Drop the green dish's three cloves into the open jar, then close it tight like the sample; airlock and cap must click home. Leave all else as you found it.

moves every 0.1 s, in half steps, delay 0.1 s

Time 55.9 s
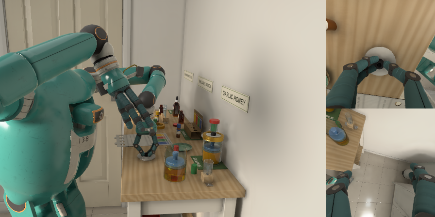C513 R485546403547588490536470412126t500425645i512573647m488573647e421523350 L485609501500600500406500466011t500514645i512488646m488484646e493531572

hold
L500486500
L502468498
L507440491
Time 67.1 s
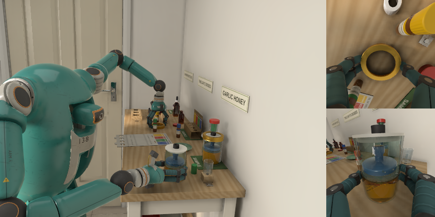C513 R515603460570511571571500430073t500454645i512545647m488545647e418594369 L496611611500600500585500552079t500549645i512453646m488454646e432515617

L498428500
L499404494e463496503
L502394468500496500500
L506400440500492502500
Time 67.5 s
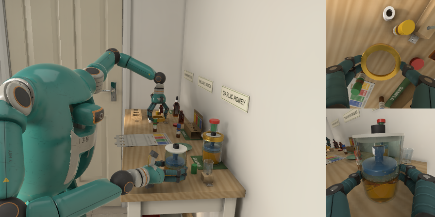C513 R515603460570511571571500430073t500454645i512545647m488545647e418594369 L496597611500600500585500552079t500549645i512453646m488454646e426513617

L511416415500490502500
L515434395500488500500
L515448385500488500500
L515456381500488502500
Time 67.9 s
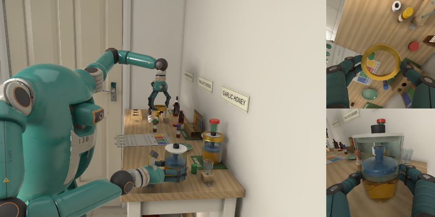C513 R515603460570511571571500430073t500454645i512545647m488545647e418594369 L499578594500600501581499558079t500549645i512453646m488454646e428512617

L517464379500486500500
L518470377498484500500
L516472375498482500500
L516476375500482500500e595494454
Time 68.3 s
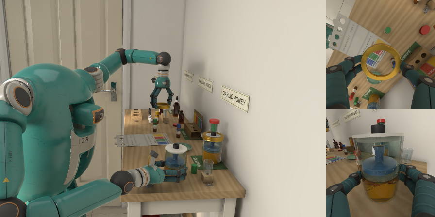C513 R515603460570511571571500430073t500454645i512545647m488545647e418594369 L502570567500600501575500566079t500549645i512453646m488454646e444513614

L516480375500484500500e596488444
L516482373498482500500e593488435
L516486373498482500500e590488425
L516488375500482500500
